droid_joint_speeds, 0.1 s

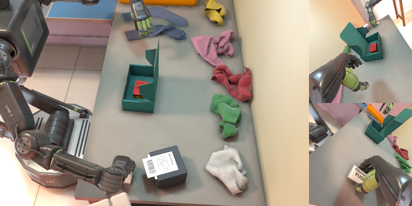R joints 50 50 -28 47 89 -98 -98, 485 -457 775, 0 0 -100, 11 99 0, 43, tips 15 16 124, 21 74 125, 4 74 125, -13 73 122, -27 70 109. L joints 45 43 -23 99 84 -83 -31, 503 198 912, 8 -15 -99, -42 89 -17, 60, tips 15 -9 125, 21 -85 125, 4 -85 126, -13 -84 122, -27 -87 110. Torso joints 338. Base. Camera 639 -933 1853, -3 61 -79, 100 6 0

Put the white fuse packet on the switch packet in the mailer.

[0.20, 0.19, 0.10, 0.40, 0.07, -0.34, 0.42, 0.71, 0.000, 0.000, 0.000, 0.000, 0.000, 0.000, 0.000, 0.000, 0.000, 0.000, 0.000, 0.000, 0.000, 0.000, 0.000, -0.07, -0.09, 0.10, -0.21, 0.17, 0.07, 0.14, 0.30, -0.001, 0.047, 0.000, 0.000, -0.054, -0.005, -0.001, -0.057, 0.006, 0.000, -0.059, 0.000, -0.010, -0.050, -0.010, 0.000, 0.000, 0.000, 0.00]
